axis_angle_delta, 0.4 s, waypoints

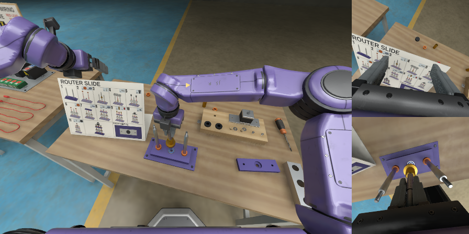R 424 23 190, 0 0 -100, -31 -95 0, 16. L 574 311 371, 71 5 -71, 7 -100 0, 94. Base. Head 0 50. Camera 128 0 636, 64 0 -77, 0 -100 0

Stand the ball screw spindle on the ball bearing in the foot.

right position: -0.2 0.0 -0.6; rotation: 0.40 -0.87 0.28 0.1; gripper: 0.0
left position: -0.1 0.0 0.0
base: 0.0 0.0 0.0
